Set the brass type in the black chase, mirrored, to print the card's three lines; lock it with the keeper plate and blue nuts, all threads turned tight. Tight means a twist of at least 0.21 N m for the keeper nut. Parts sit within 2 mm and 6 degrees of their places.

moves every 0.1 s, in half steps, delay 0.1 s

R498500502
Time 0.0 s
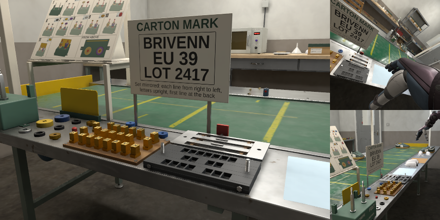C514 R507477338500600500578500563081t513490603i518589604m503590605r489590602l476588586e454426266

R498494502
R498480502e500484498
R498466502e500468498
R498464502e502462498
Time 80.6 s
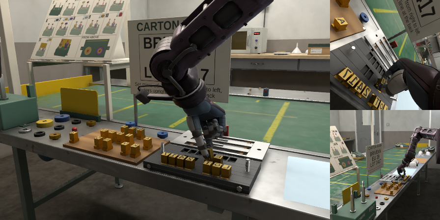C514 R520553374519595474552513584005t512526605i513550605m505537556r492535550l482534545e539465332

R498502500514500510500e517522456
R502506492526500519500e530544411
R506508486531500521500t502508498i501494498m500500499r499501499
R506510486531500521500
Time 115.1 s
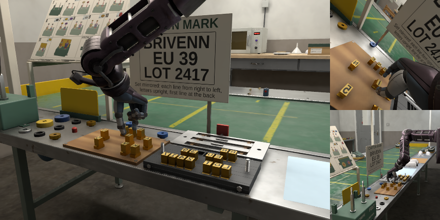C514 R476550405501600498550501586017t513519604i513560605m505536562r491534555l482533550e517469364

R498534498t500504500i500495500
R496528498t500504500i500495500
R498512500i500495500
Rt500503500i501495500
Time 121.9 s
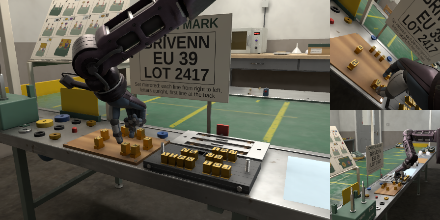C514 R476550390502600498550501587017t513519604i513560606m506537562r492534555l482533550e520469361

hold
hold
R496518500t500504500i500494499e494502508
R496536498e484510516
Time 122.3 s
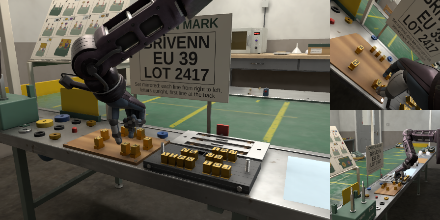C514 R476550390501600498550501587017t513519604i513560606m506537562r492534555l482533550e519469362

R496530498t500504500i500495500e486508514
R498512500502502500500t500504500i500496500e492500508
Re500498502
R498498500500500500500t499503500i500495500
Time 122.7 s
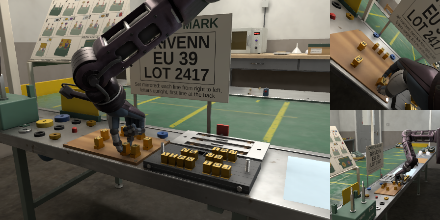C514 R476555390501600499550501587009t513524604i513554605m506537562r492534555l482533550e517470364

R498498500t499503500i500496500
Rt499504500i500496500
Rt500502499i500498499
Rt501506498i501494498m500500498r500500498l500500498
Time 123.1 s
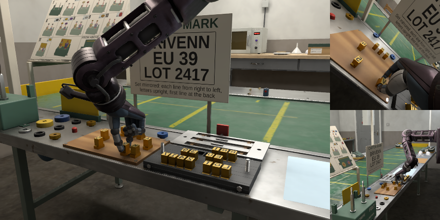C514 R476555390501600498550501587006t512525605i513551606m506537562r492534555l482533550e517470364

Rm500500497
R498498500t501507498i501493498r500500497
R498486500m500500497l501500498e496476504
R498472500m500500497r500500498e488454508
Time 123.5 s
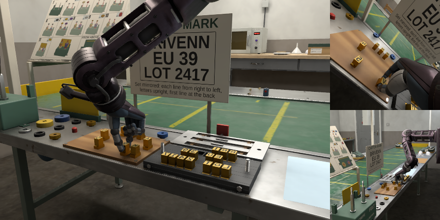C514 R476555390501600498550501587005t513526604i513551605m506537559r492534553l482533548e517469364

R498458500t501506499r500500498l501500498e492446502
R502450498
R524460495496500496500m500500498r500501498l500500498
R548476493492500494500
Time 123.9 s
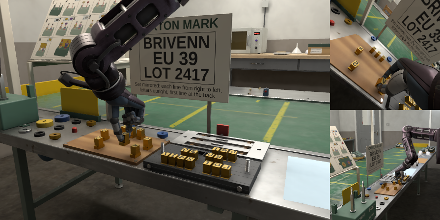C514 R476546390501600498550501587005t513526604i513550605m506537557r492533551l483533546e517459362

R576490490488500492500
R592496488484500490500e549478443
R602498487484500490500r499501499l500501499e554490433
R604500487484500488500e562506424
